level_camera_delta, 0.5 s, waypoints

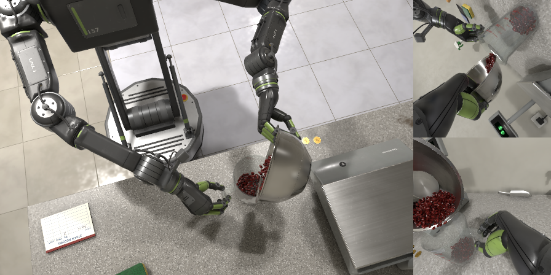R 7 972 227, 68 67 29, 40 -1 -92, 17, tips 15 31 125, 21 62 125, 4 63 125, -12 57 122, -28 59 110. L 184 833 328, 74 5 -67, 66 -16 73, 0, tips 15 -37 123, 22 -49 124, 4 -48 124, -12 -52 121, -28 -59 109. Camera 1086, -4 93 38, 100 4 0

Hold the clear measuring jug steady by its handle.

R500500500500500500485t500506498i500499499m500496499r500500500l500500500 L500499500499500500500t505466482i497515492m501510493r501508496l500503499
